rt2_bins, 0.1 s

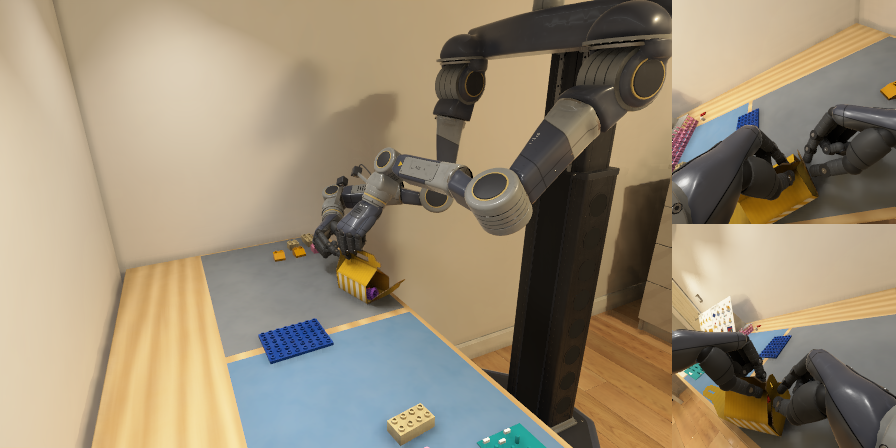R 459 -171 854, -19 86 -47, 98 22 1, 0, tips 15 37 124, 16 56 125, 6 43 74, -9 40 66, -21 39 60. L 454 -128 867, -4 -15 -99, -97 -23 8, 0, tips 16 -40 124, 16 -54 125, 6 -45 66, -10 -42 59, -22 -41 53. Base. Camera 824 698 1263, -35 -88 -33, -92 39 -5

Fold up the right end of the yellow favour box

0 128 128 128 128 128 128 255 128 128 128 128 128 128 128 128 128 128 128 128 128 128 128 128 128 128 128 128 128 255 128 128 128 128 128 128 128 128 128 128 128 128 128 128 128 128 128 128
